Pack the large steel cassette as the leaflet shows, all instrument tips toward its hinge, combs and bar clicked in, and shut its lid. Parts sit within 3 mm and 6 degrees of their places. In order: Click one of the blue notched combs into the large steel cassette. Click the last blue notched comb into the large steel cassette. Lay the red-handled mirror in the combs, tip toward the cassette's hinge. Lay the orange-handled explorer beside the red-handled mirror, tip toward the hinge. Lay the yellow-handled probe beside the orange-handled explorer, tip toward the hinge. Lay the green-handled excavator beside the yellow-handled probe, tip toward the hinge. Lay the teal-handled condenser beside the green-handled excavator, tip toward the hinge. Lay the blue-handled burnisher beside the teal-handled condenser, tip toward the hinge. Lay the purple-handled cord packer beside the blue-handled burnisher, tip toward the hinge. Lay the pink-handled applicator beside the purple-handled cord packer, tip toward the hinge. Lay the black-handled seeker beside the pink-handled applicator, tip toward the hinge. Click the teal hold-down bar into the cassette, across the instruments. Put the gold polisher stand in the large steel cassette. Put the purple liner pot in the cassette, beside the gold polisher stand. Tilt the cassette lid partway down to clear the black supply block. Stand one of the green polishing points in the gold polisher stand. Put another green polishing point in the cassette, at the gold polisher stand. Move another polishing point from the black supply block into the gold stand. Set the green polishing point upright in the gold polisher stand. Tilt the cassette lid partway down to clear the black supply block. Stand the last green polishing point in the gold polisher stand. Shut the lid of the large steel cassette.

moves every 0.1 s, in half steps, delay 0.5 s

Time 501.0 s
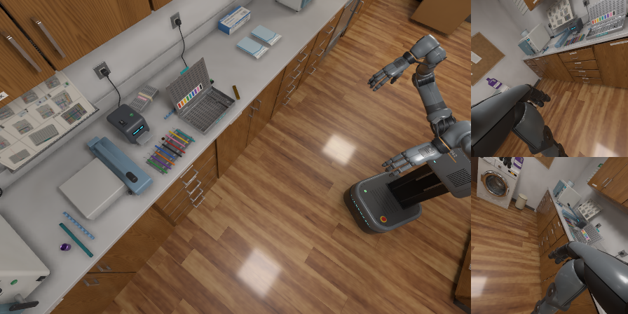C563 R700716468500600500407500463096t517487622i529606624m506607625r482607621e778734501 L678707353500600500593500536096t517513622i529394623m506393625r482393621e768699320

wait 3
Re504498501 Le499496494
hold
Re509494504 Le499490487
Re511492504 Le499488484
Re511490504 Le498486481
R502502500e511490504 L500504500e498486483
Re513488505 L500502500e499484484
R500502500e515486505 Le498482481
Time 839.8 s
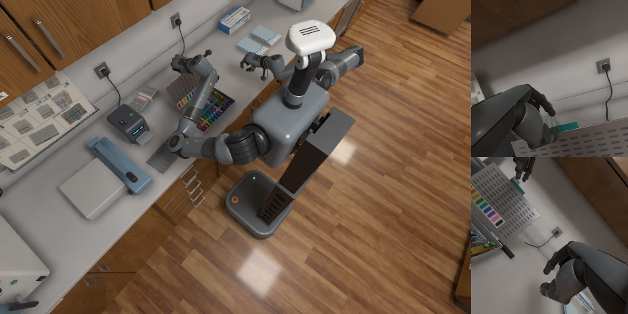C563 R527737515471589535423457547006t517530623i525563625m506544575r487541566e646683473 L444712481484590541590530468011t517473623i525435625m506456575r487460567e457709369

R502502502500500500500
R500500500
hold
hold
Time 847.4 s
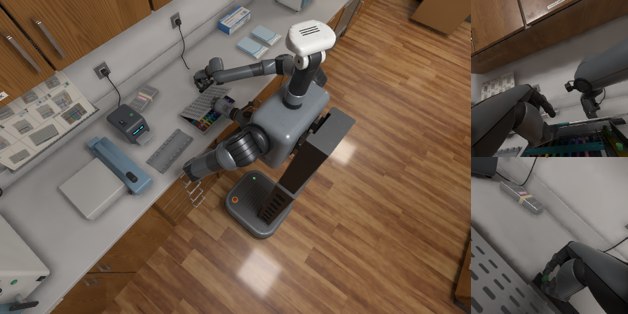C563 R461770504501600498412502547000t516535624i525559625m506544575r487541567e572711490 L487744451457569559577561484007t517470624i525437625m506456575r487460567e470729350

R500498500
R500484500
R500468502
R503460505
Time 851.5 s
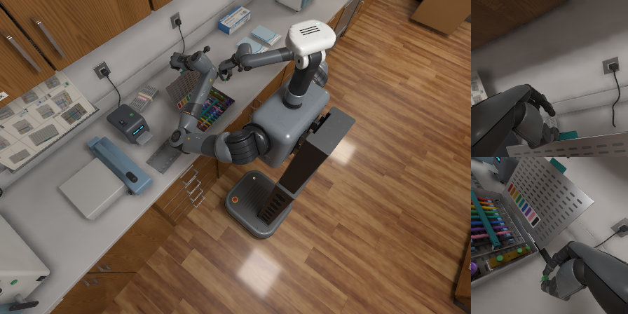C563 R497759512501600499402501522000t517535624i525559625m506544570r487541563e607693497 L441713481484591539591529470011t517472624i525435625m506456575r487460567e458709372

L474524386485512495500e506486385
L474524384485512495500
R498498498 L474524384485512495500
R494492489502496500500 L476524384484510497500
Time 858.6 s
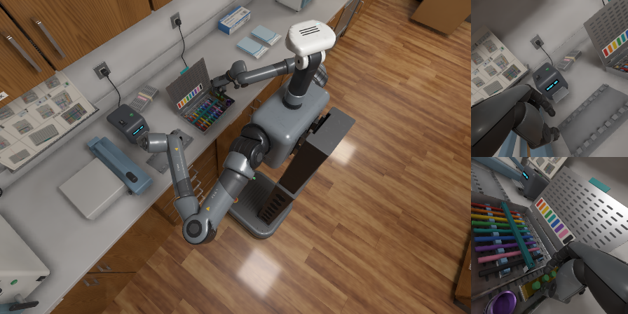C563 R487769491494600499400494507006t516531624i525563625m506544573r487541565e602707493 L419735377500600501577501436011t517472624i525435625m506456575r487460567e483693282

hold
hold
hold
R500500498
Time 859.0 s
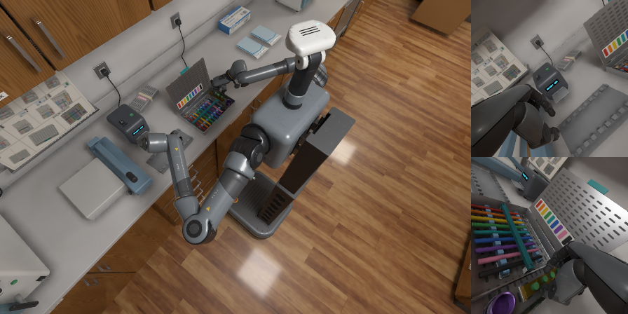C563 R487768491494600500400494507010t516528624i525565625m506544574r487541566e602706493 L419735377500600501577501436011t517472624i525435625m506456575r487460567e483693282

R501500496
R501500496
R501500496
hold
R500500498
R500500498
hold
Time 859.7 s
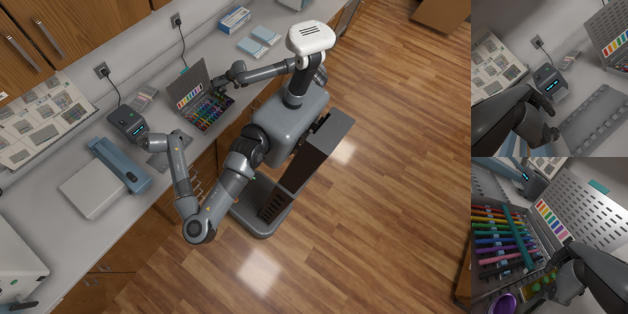C563 R487768490494600499400494508012t516527624i525566625m506544575r487541566e602707493 L419735377500600501577501436011t517472624i525435625m506456575r487460567e483693282

hold
hold
hold
R500498502
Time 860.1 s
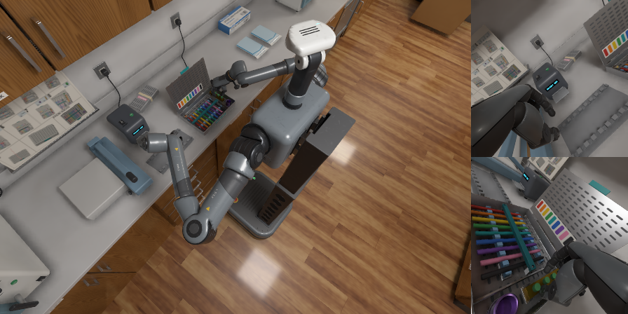C563 R487768490494600500400494507012t516527624i525566625m506544575r487541566e602707493 L419735377500600501577501436011t517472624i525435625m506456575r487460567e483693282

R499496504
R500486502502500502500
R500478500505494503500
R494478499519482508500
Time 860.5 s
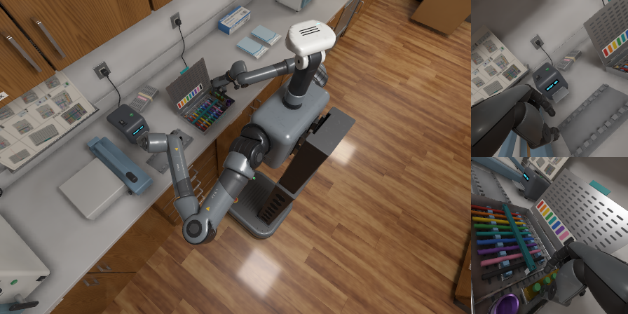C563 R487768489494600500400494507012t516527624i525566625m506544575r487541566e602707493 L419735377500600501577501436011t517472624i525435625m506456575r487460567e483693282

R488484497532470513500
R488492499540462515500
R487500501540462515500
R489506504532468513500
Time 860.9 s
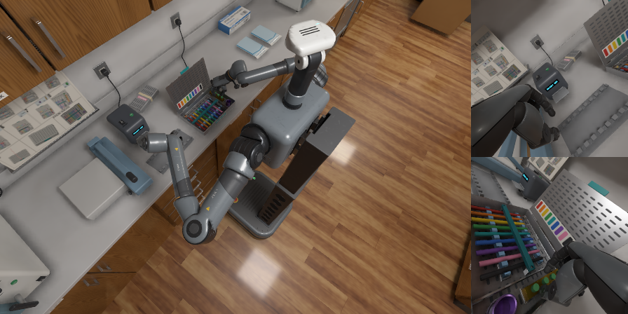C563 R487767490493600500401493507012t516527624i525566625m506544575r487541566e603706493 L419735377500600501577501436011t517472624i525435625m506456575r487460567e483693282

R493512503522476511500
R495512503513486507500
R498514500
R500512500
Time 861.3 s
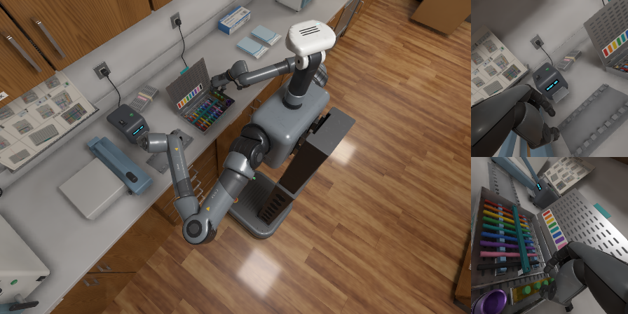C563 R484763490483597518402486485012t516527624i525566625m506544575r487541566e604705493 L419735377500600501577501436011t517472624i525435625m506456575r487460567e483693282

R502510500
hold
R500502500
hold
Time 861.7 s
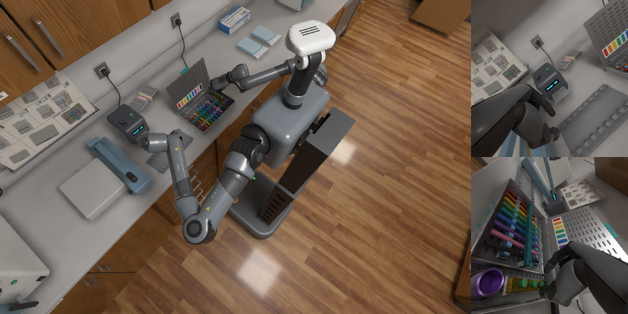C563 R482765491472590532408483465012t516527624i525566625m506544575r487541566e604706493 L419735377500600501577501436011t517472624i525435625m506456575r487460567e483693282

hold
R498500500
R496500499
R496500499
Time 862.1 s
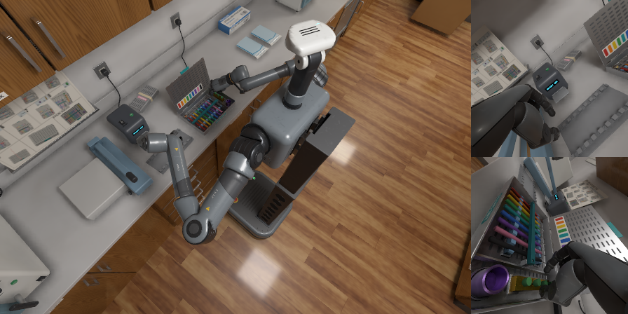C563 R482767491471590532408483464012t516527624i525566625m506544575r487541566e604707492 L419735377500600501577501436011t517472624i525435625m506456575r487460567e483693282

R496498499
hold
R498500500
R498500500
hold
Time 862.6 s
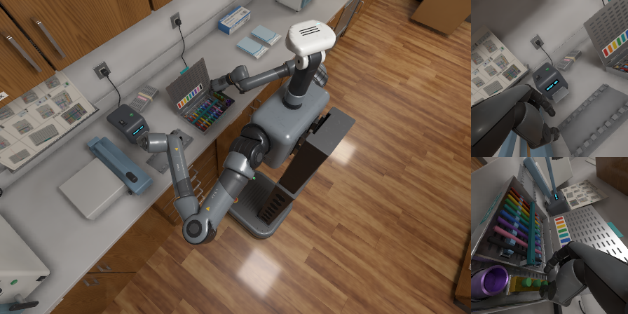C563 R482767491471590532408483465012t516527624i525566625m506544575r487541566e603707492 L419735377500600501577501436011t517472624i525435625m506456575r487460567e483693282

hold
R502498500
R503494503502500498500
R501488504
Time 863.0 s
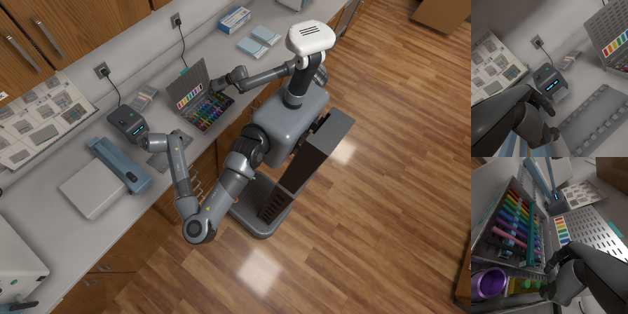C563 R481767491471590532408483465012t516527624i525566625m506544575r487541566e603707492 L419735377500600501577501436011t517472624i525435625m506456575r487460567e483693282

R495486505500500500500
R488490510
R483496515
R483502515
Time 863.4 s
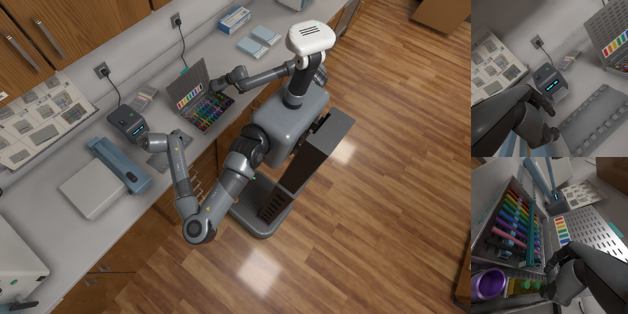C563 R481767491471590532408483465012t516527624i525566625m506544575r487541566e603707492 L419735377500600501577501436011t517472624i525435625m506456575r487460567e483693282

R485506513
R490508508
R497510503
R500510500
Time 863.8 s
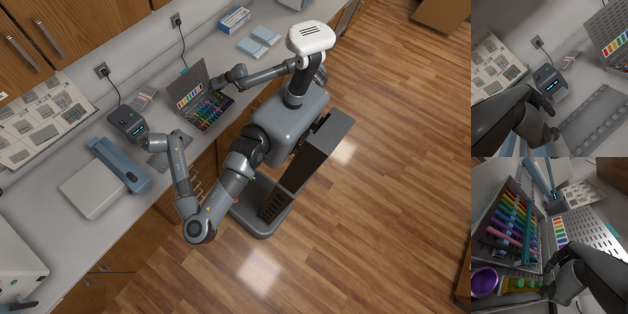C563 R480764493472590532408484465012t516527624i525566625m506544575r487541566e602705493 L419735377500600501577501436011t517472624i525435625m506456575r487460567e483693282

R500506500
R500502500
hold
hold
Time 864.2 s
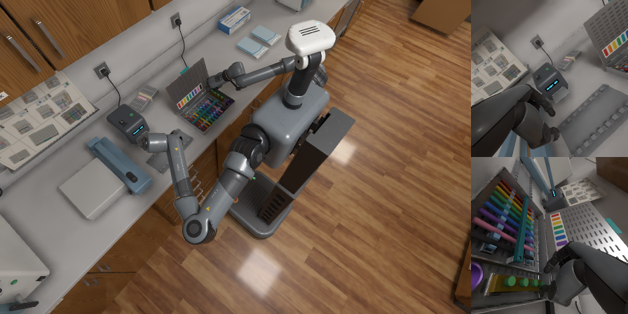C563 R477765495472590532408484464012t516527624i525566625m506544575r487541566e599705494 L419735377500600501577501436011t517472624i525435625m506456575r487460567e483693282

hold
R498500502
R496500501
hold
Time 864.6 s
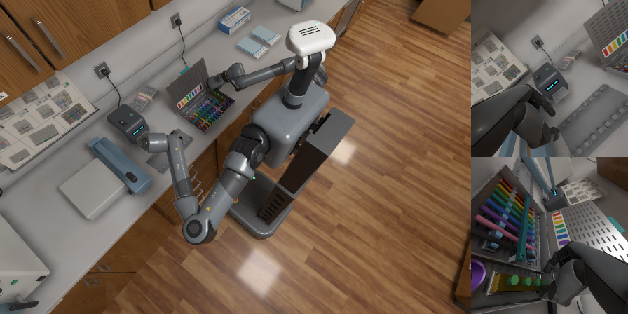C563 R477767496472590532408484465012t516527624i525566625m506544575r487541566e598706494 L419735377500600501577501436011t517472624i525435625m506456575r487460567e483693282

R498500500
hold
hold
R500500502
hold
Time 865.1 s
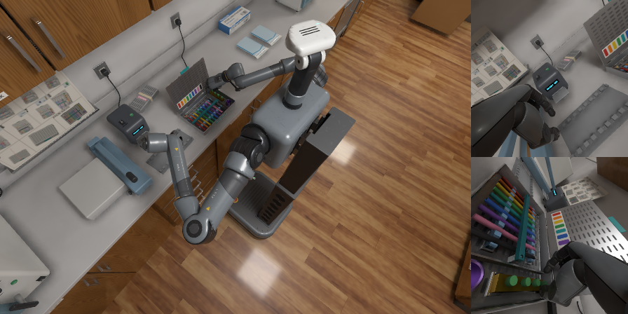C563 R476767496472590532408484465012t516527624i525566625m506544575r487541566e598706494 L419735377500600501577501436011t517472624i525435625m506456575r487460567e483693282

hold
hold
hold
hold
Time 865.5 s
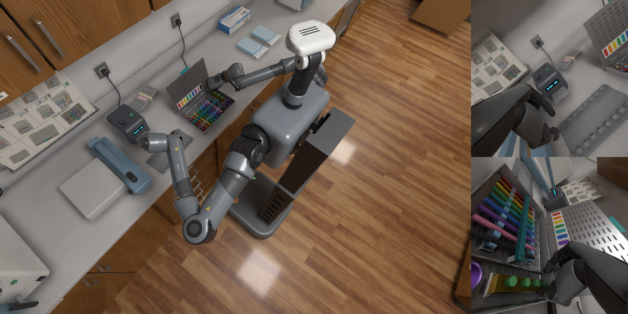C563 R476767496472590532408484465012t516527624i525566625m506544575r487541566e598707494 L419735377500600501577501436011t517472624i525435625m506456575r487460567e483693282

hold
hold
hold
R505484497
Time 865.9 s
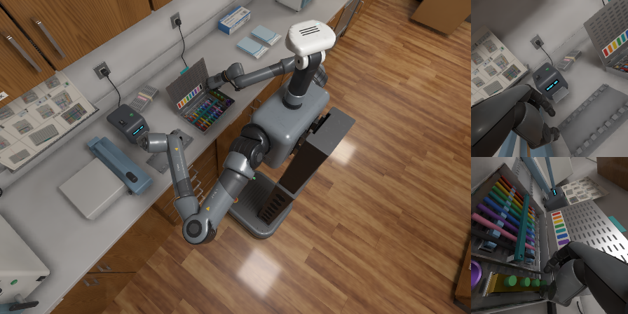C563 R476767496472590532408484465012t516527624i525566625m506544575r487541566e597706494 L419735377500600501577501436011t517472624i525435625m506456575r487460567e483693282

R509470496t500501500
R512464490
R514460481498504502500e517482506
R506446473493516505500
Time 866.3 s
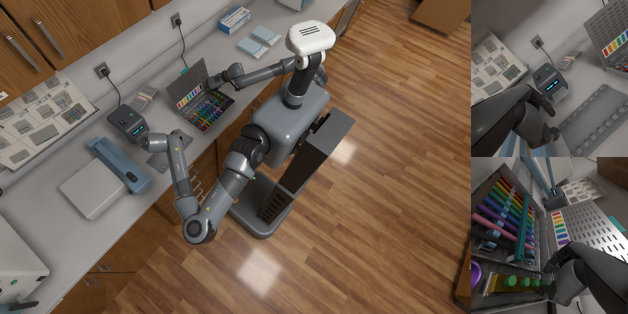C563 R476767496472590532408484465012t516527624i525566625m506544575r487541566e597706494 L419735377500600501577501436011t517472624i525435625m506456575r487460567e483693282

R494430472488528510500
R482418480485538513500
R473412490483544515500
R466414497483546515500
